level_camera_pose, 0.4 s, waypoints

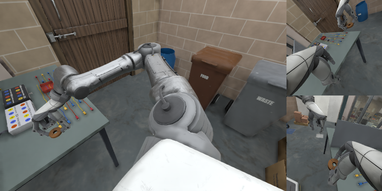R -349 424 244, 9 95 -31, -96 0 -29, 24, tips 15 21 122, 17 74 124, 7 48 68, -11 46 60. L -468 424 16, 0 100 0, 29 0 -96, 27, tips 14 -21 134, 16 -81 135, 7 -47 80, -11 -44 71. Base. Head -62 42. Camera 666, 0 67 74, 100 0 0
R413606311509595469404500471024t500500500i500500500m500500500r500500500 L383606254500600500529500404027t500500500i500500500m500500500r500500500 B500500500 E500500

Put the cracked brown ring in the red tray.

R413606311509595469404500471009t504509499i501491497r500499501 Lr500500499 B517379528 E501500
